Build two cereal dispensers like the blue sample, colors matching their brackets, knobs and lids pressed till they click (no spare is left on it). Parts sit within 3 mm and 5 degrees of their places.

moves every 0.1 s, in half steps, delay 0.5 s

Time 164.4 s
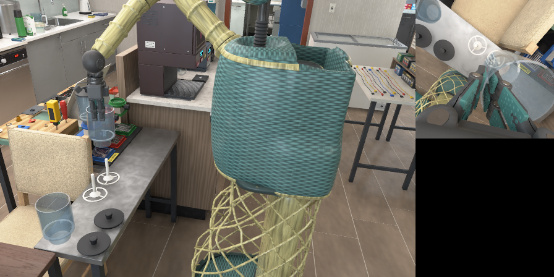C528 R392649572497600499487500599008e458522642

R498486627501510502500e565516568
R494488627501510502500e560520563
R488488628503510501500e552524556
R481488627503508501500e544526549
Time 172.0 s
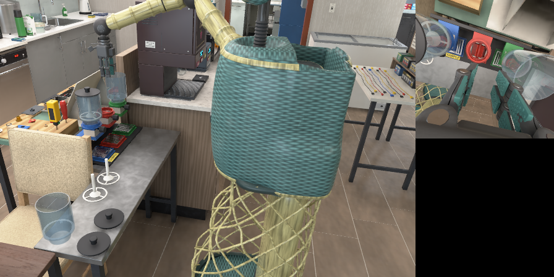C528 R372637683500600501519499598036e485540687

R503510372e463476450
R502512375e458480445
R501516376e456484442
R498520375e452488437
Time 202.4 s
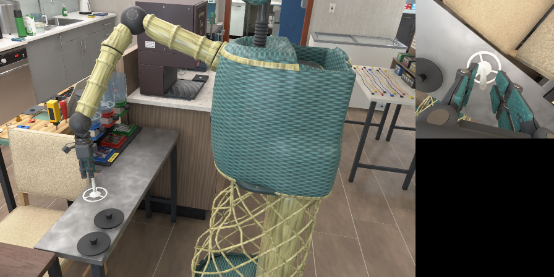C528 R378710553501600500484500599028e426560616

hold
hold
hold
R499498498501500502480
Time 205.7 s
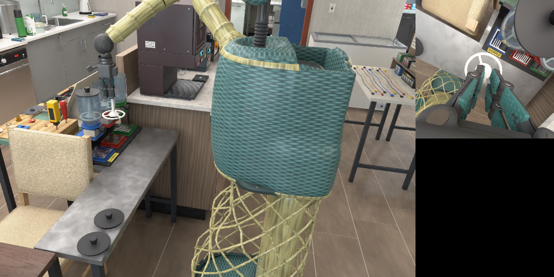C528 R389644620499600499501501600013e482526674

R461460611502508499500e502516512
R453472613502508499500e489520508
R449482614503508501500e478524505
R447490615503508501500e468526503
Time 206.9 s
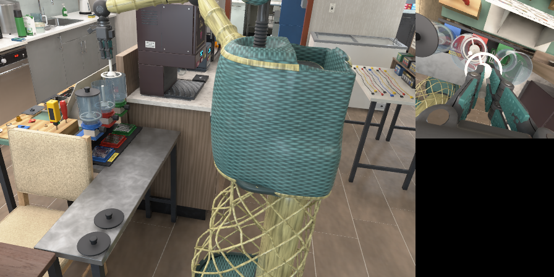C528 R370616692500600499516501599013e488537687

R499498498
R502500504498500501500
R505500522492500502500
R509500538488500502500
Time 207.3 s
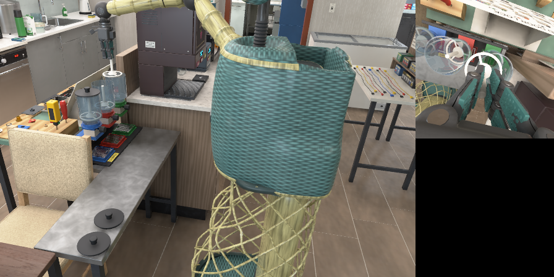C528 R368620706500600500519500598013e485542689

R508502541486500503500
R507502535490500503500
R505502522494500501500
R505504509
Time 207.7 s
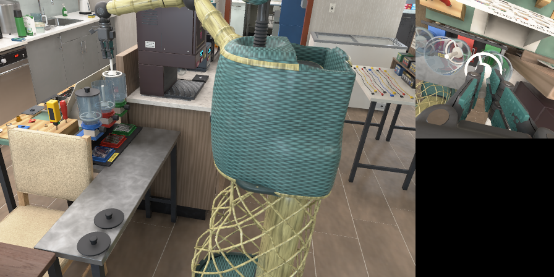C528 R368620706500600500519500598013e486542689

R502508499
R501512497
R501508502
R502506508
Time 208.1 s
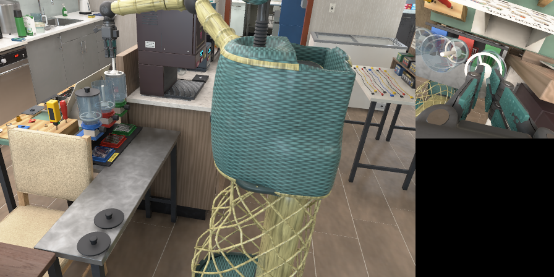C528 R369620715498600491519509598013e487547692

R503508505e504510507
R500516496504500500500
R499518485512500498500
R497516477519500497500
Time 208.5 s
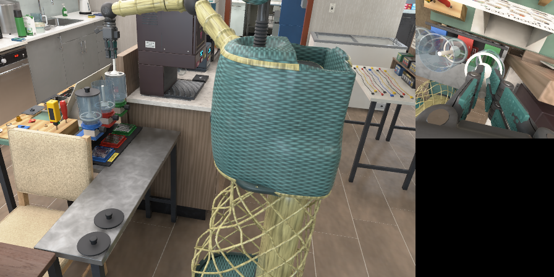C528 R370622716498599490519510598013e487549693

R497508481515500499500
hold
hold
hold
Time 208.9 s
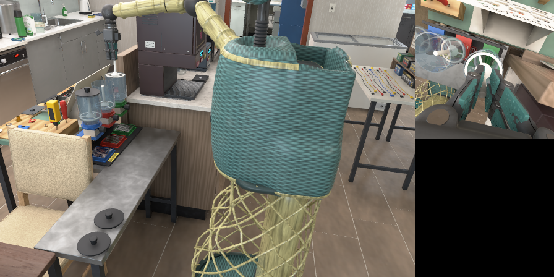C528 R370625718498600491519510598013e487550694

hold
R501498497
R502496495
R501496493
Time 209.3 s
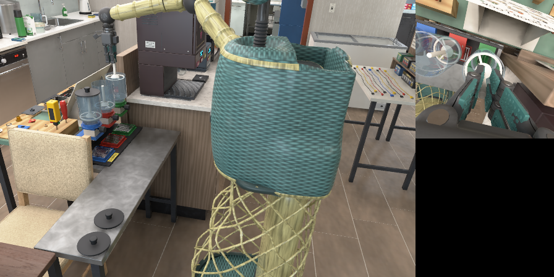C528 R369627714499600500519500598013e486547692

hold
hold
hold
hold
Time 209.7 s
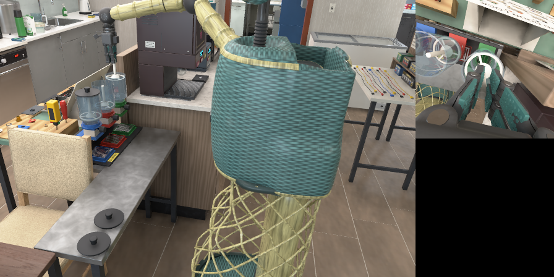C528 R369628715499600500519500598013e486547692

R501522497
R501548497
R502566499
R502570499e492530511
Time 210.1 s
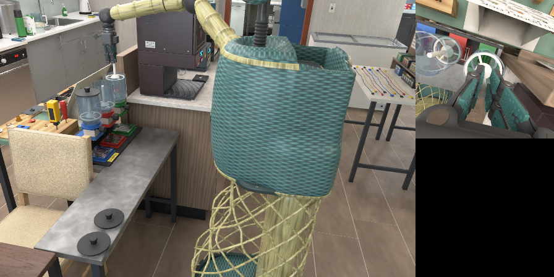C528 R369628714499600500519500598013e486547692

R503570496e492532511
R503566496e491530509
R501556497500500500500
R501546497
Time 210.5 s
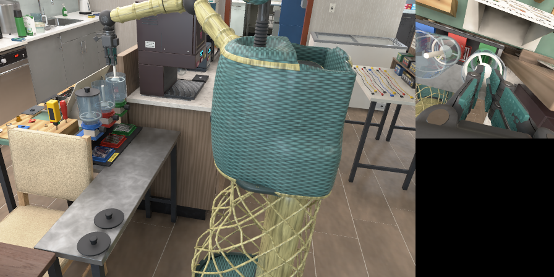C528 R369632714499600500519500598013e485548692

R501526497
hold
hold
hold
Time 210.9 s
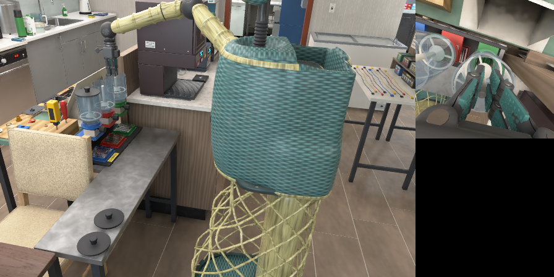C528 R369648714499600500519500598013e483554694

hold
hold
R500498500
hold
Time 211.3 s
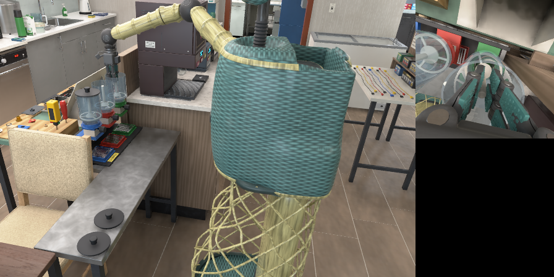C528 R369655714499600500519500598013e481557694

hold
hold
R500500500
R499502503
hold
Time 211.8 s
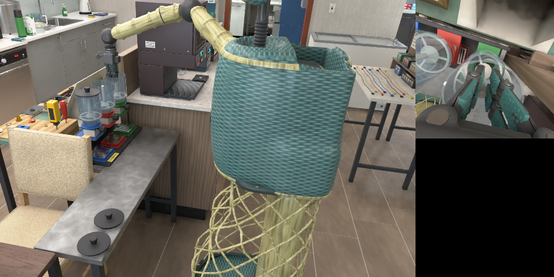C528 R369654714499600500519500598013e481557694

R500500500500500500513
hold
hold
hold
hold
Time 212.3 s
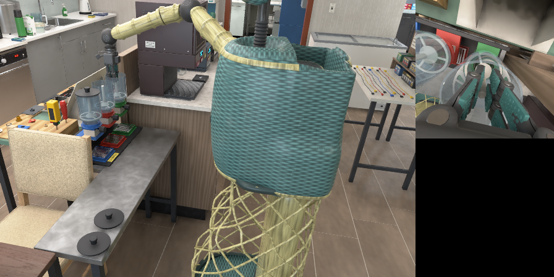C528 R369655715499600500519500598013e481557694

hold
R501476497
R501454497
R501436497
R503434492500500500507
R509442478e521474501
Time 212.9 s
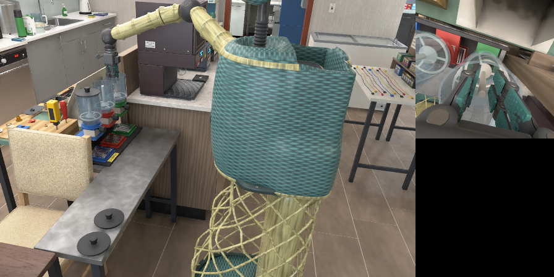C528 R369655715499600500519500598026e481557694

R517462459500500500519e527476504
R529478431e533468503
R541490405500500500515e539464502
R547498386e536462499
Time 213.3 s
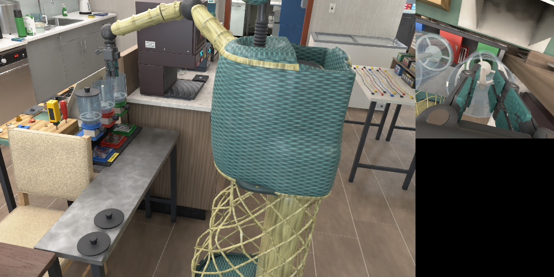C528 R369647715499600500519500598026e483554693

R551508381499500498506e529466496
R547516378e520470492
R546524379e510474488
R541528379e499476485
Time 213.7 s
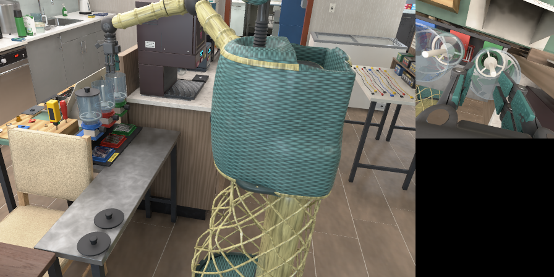C528 R372639709499600500519501598045e488548694

R538530379e490476480
R535534376e477478474
R530538376e467478467
R527542378e456482460
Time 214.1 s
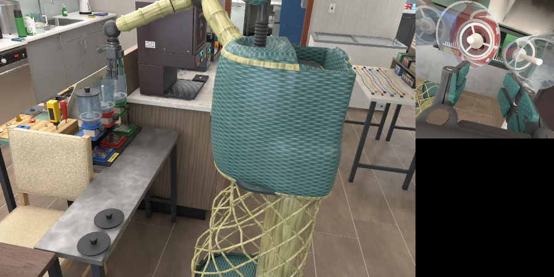C528 R382640685499600500519500598062e495540693

R523546380e449484454
R521550381e439488448
R519552380e431492441
R517554381e427494434
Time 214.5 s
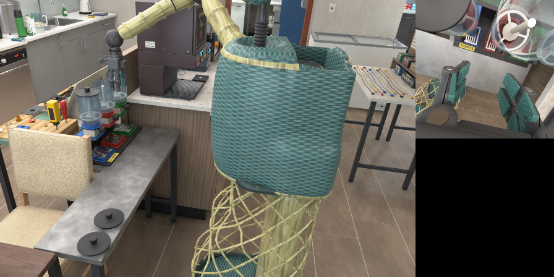C528 R391647657499600500519500598062e494534688

R513554383e425498429
R511556382500500500500e421502422
R512558381e420508415
R512558381
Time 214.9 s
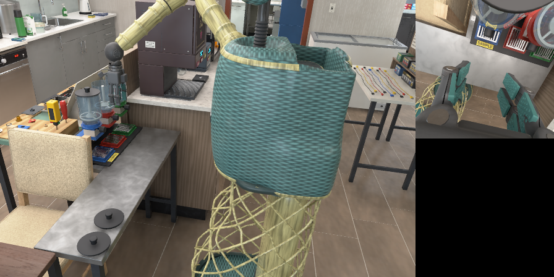C528 R397657631500600500519500598062e483530678

R511556382
R511556382e425518399
R512558381e430526399
R511560382
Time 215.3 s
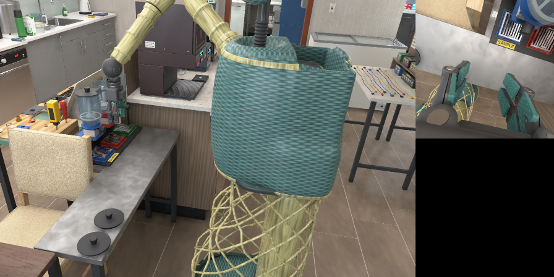C528 R400668606500600500519500598062e467528662

R512560381
R512556381e445534386
R512558381
R512558384
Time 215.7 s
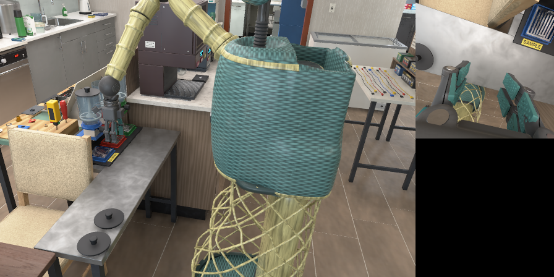C528 R402681581500600501519499598062e450530640

R510560384e464548388
R511562382
R512564388
R509566401
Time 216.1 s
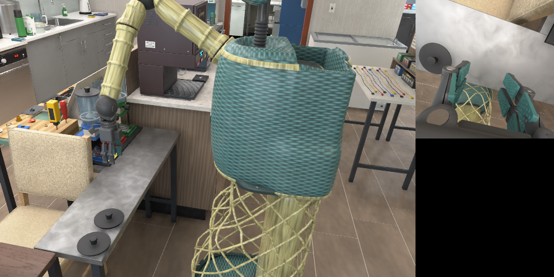C528 R405693556500600501519499598062e437536615

R509566417e482562422
R505562445e484558447
R502554474e489544465
R501532493e494524480
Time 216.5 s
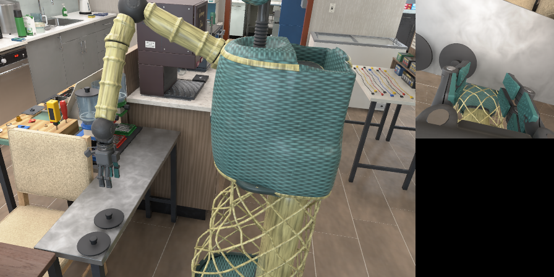C528 R407706532500600500519500598062e429546591

Re499506494
hold
hold
R500500500
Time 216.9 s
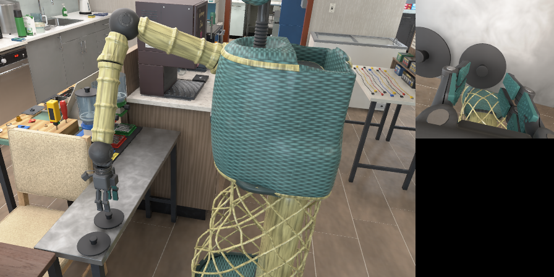C528 R409720514500600500519500598062e425559573

hold
R500500500
R498502501499500498500
hold
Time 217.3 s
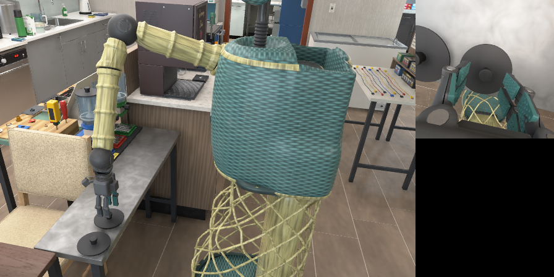C528 R409724513500600500519500598062e424562571

R498500501500500500500
hold
hold
R501518502500500500478
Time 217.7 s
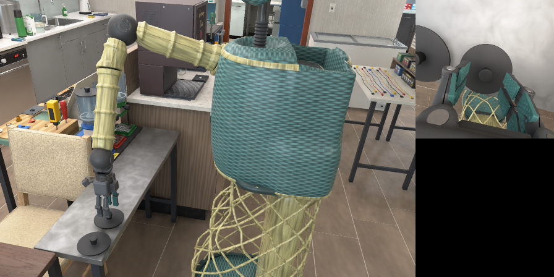C528 R409724513500600500519500598062e424562571

R500536504
R501542502
R499534498
R502520499
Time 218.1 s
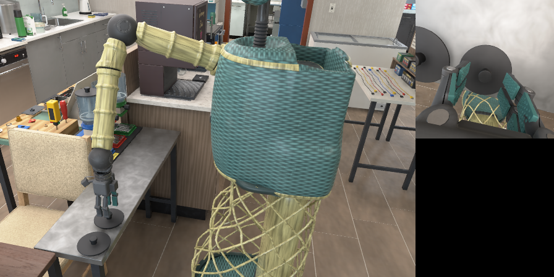C528 R408724513500600499519500598062e424563572

hold
hold
R500500500500500500490
hold
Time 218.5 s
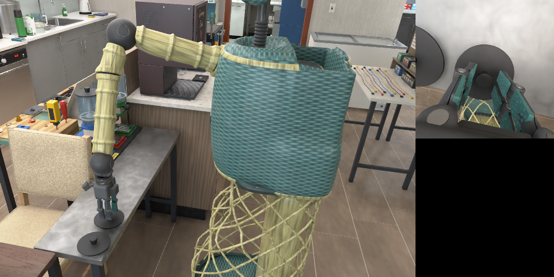C528 R408730514501600499519500598040e423567569

hold
hold
R500498500500500500470
hold
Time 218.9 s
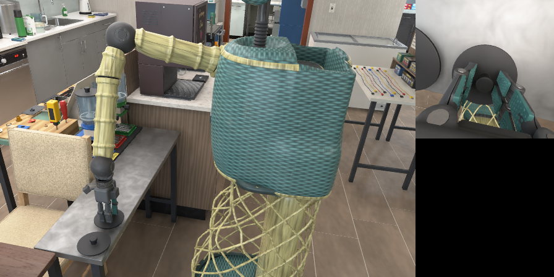C528 R409733514500600499519500598040e423569568

hold
hold
hold
hold
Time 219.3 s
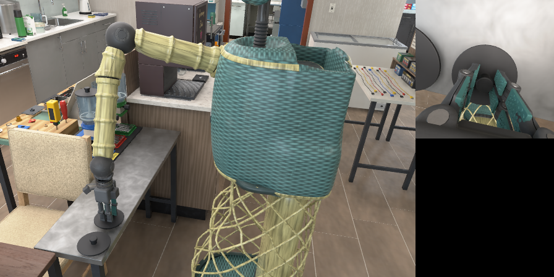C528 R409733514501600500519500598030e423569568

R499476503
R497450508
R494428528e511442546
R491420552e511438573
R486414573e516432595
R485414584e521434609
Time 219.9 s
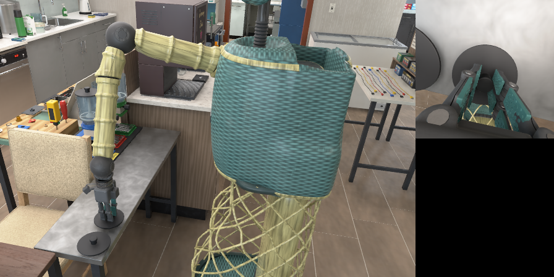C528 R409733514501600500519500598024e423569568

R486416591e525440613
R483418592e530444610
R481422593e536448612
R484422594e540454612
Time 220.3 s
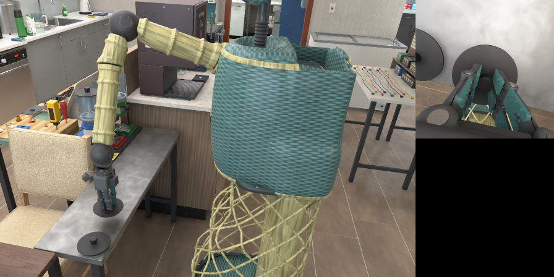C528 R407719520500600500519500598024e425557576

R485422596e546456611
R483422592e552460608
R483422592e557466606
R481422593e562468601
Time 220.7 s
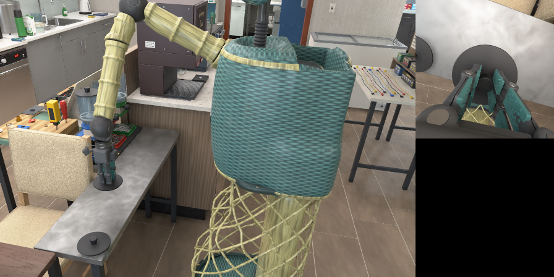C528 R405703536500600499519501598024e431543599

R482422595e564472597
R482422595e566476592
R481422593e568480587
R479424594e568484579
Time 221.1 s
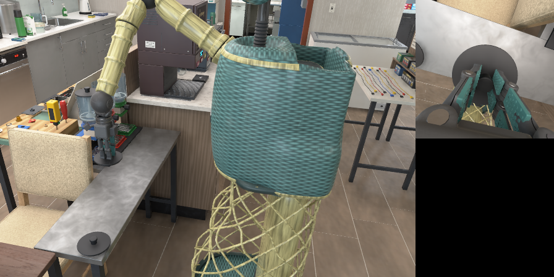C528 R401684559500600499519501598024e441534623

R477424595e567488573
R476426598e565492568
R476430598e559498562
R471434601e555502557
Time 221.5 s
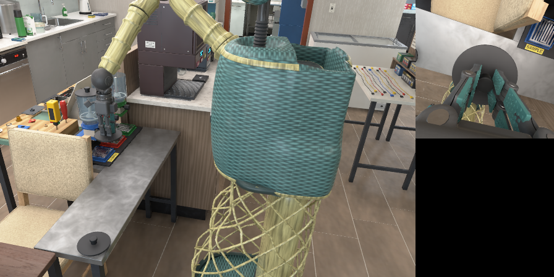C528 R397667579500600499519501598024e455528645

R468438602e548506549
R463444603e540510542
R458452605e530514536
R454460607e518518531
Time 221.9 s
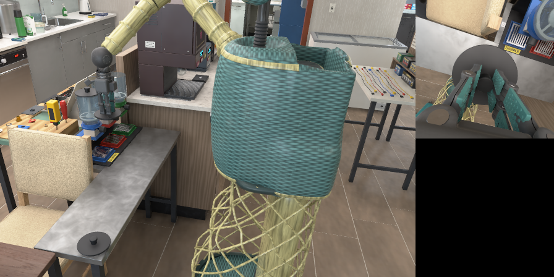C528 R393651599500600499519501598024e470525662

R449470610e508524528
R444480608e497526520
R441490607e487530514
R443498602e480532510
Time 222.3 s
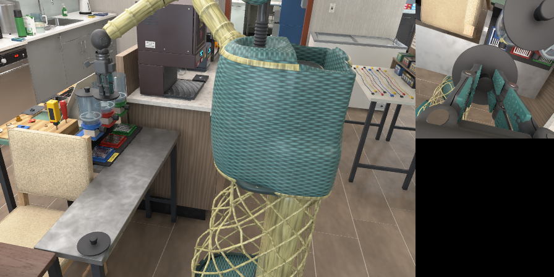C528 R386637621500600499519501598024e481527673

R450512587
R459524569
R475534542
R487540518
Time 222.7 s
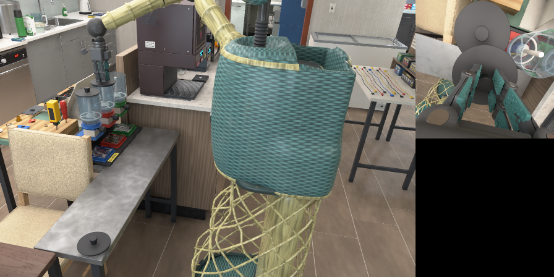C528 R376630645501600499519501598024e483532680

R496526505
hold
R499498498
hold
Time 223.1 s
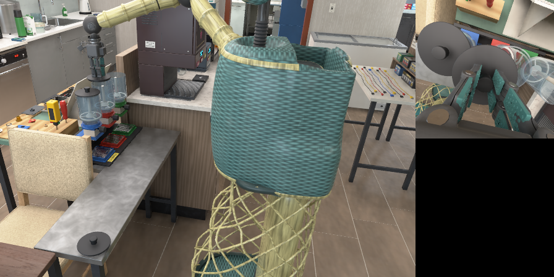C528 R365632664501600499519501598024e478539682

R501500502498500501500
R503500519492500502500
R509500538486500503500e525532539
R511500542484500504500e528534542
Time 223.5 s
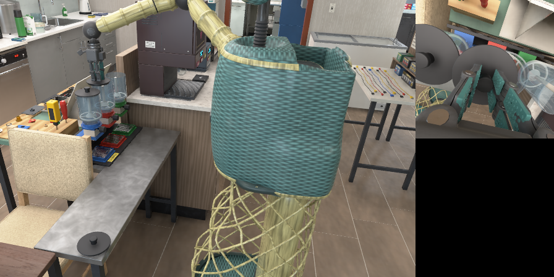C528 R364638666500600500519500598024e476541682

R508502537488500502500e523528531
R504502521492500502500
R503504505
R502506499
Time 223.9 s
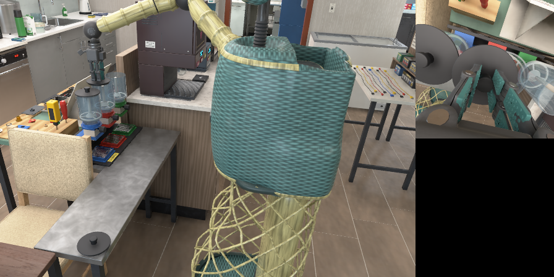C528 R364638668500600498519502598024e477542683

R502510499
R503508505
R503504510
R499504503508500498500
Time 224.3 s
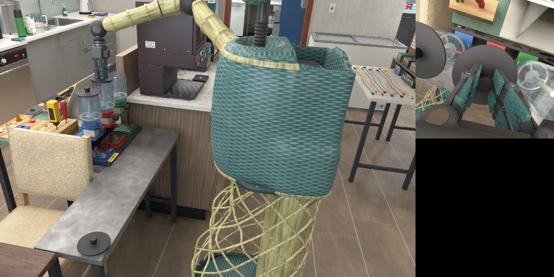C528 R365639676498599488519512597024e482549690

R499506494516500496500
R499506489519500497500
R499504489514500497500
R500506496
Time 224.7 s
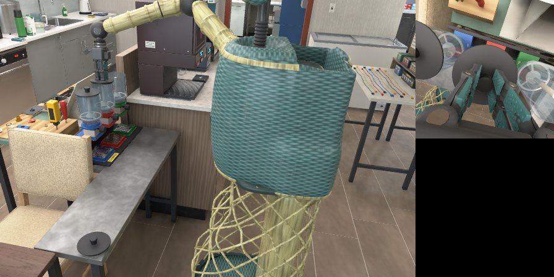C528 R366641676498599488519512597024e482549691

R501510497
hold
R501502497
R501504497500500500500
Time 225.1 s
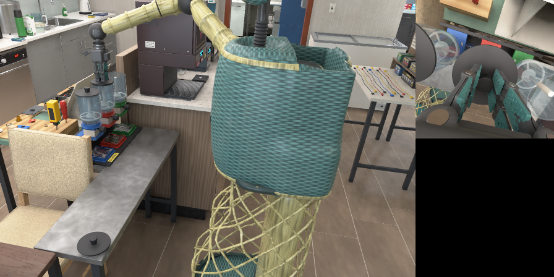C528 R365642676499600496519504598024e480546687

hold
hold
R500510500
R499518498
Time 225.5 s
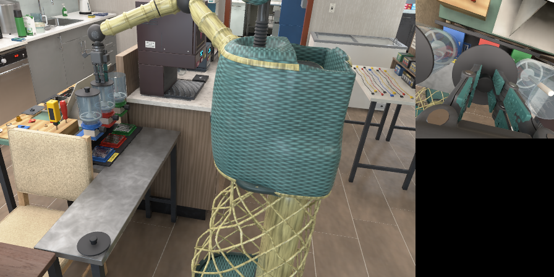C528 R365644676500600500519500598024e478545686

R501526497
R502532499
hold
R501532502
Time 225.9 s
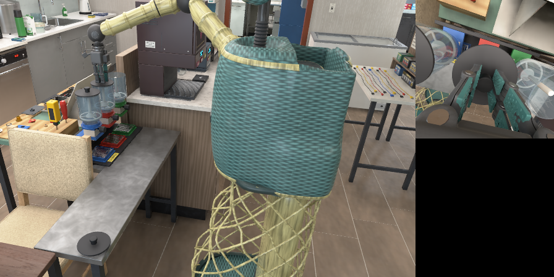C528 R365644676500600500519500598024e478545685

hold
hold
R502520499e499512507
R503510501
